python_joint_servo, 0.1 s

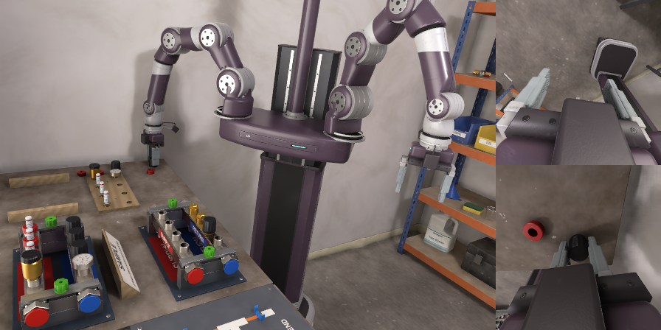R joints 98 33 54 78 0 15 -65, 12 -535 24, 0 0 -100, -55 -84 0, 34. L joints 52 5 28 118 0 30 -52, 240 416 227, 0 0 -100, 0 -100 0, 94. Torso joints 772. Base. Camera 1235 276 600, -88 -30 -36, -35 93 10
right.servo_j([1.707, 0.577, 0.948, 1.360, -0.002, 0.253, -1.127])
right.gripper.move(0.034)
left.servo_j([0.901, 0.082, 0.482, 2.063, 0.004, 0.516, -0.904])
left.gripper.move(0.094)
torso.move(0.772)
base.move(0.000, 0.000, 0.000)

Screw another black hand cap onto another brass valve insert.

right.servo_j([1.704, 0.536, 0.944, 1.389, -0.002, 0.271, -1.129])
right.gripper.move(0.030)
left.servo_j([0.901, 0.083, 0.482, 2.062, 0.004, 0.516, -0.905])
